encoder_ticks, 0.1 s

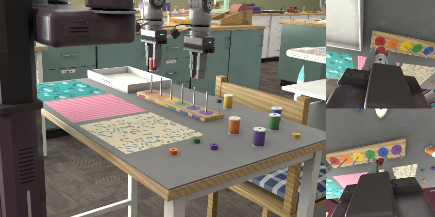R joints -13 29 42 88 -1 20 15, 418 -108 124, 0 -1 -100, -2 -100 1, 20. L joints -11 34 31 100 0 15 11, 409 121 125, 1 0 -100, -1 -100 0, 31. Torso joints 811. Base. Camera -456 -1074 378, 58 76 -28, 80 -60 3
1900,2382,2531,3048,2033,2279,2221,20,1922,2438,2396,3186,2046,2214,2170,31,811,0,0,2048

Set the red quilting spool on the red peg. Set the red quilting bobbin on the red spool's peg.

1890,2387,2529,3044,2046,2280,2219,17,1925,2433,2402,3196,2044,2207,2169,28,811,0,0,2048
